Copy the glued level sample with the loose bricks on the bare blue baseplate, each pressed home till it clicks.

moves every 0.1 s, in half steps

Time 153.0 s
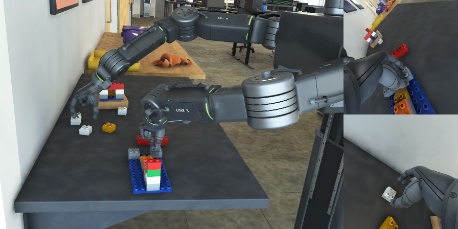C521 R436600506500600501400500509052t512507604i520572605m505571606r492534556l482533550e515526547 L496608469500600500519500402026t513480604i520441605m506441605r491464547l482465543e550544397

L506500504t501483496i499509498m499508498
L512500501t501484496i499508498m499507498
L509500496t501485496
L505500491t501486496i500507498m500506498
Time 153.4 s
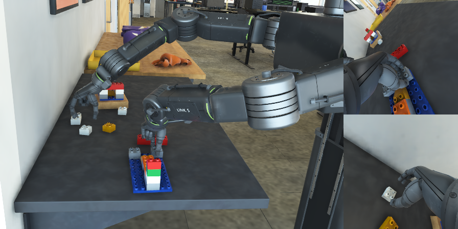C521 R436600506500600501400500509052t512507604i520572605m505571606r492534556l482533550e515526547 L497608469500600500519500402027t512480604i519441605m505441605r491464547l482465543e550544396

L500502491
L498502496
L500506500t503475492i498513497m500512496
L501510502t505462482i497520493m499519492l500500501
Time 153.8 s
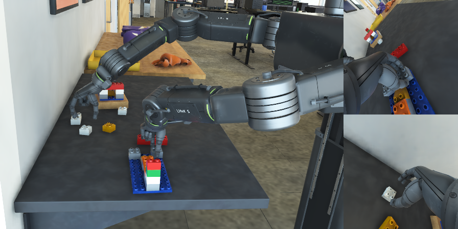C521 R436600506500600501400500509052t512507604i520572605m505571606r492534556l482533550e515526547 L496609469500600500519500402026t513480604i520441605m506441605r491464547l482465543e550544396

L503516501t506458477i497523492m499521490
L503522501t506457477l500499500
L503522501l500500499
hold
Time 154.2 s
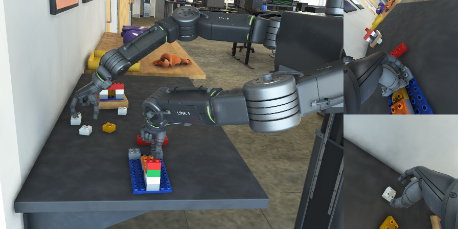C521 R436599505500600501400500509052t512507604i520572605m505571606r492534556l482533550e515526547 L496610469500600500519500402025t513479604i519442605m506442604r491464547l481465543e550545397

Lm498520491
hold
Lt505459478i498521492m498520492
hold
R500504500 Lt505460480i498520493m498519492
R501524502 L502510499
R499548503 L502504499t504468487i498516496m499515495
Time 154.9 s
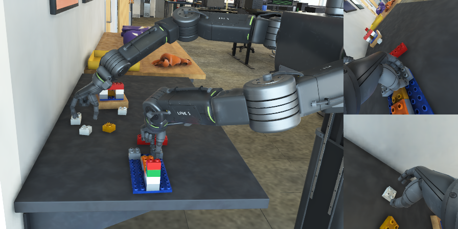C521 R436600505500600501400500509052t512507604i520572605m505571606r492534556l482533550e514526546 L496610469500600500519500402025t512480604i520442605m505442604r491464547l481465543e550545397

R499562503 L502502499t501488498i499505499m501505499
R499558503 Lt500501500i500499500m501500500
R501538502 L503502501t500501500m501499500
R503520501t500504500i500497500m500497500 Lt500501500i500498500m500498500
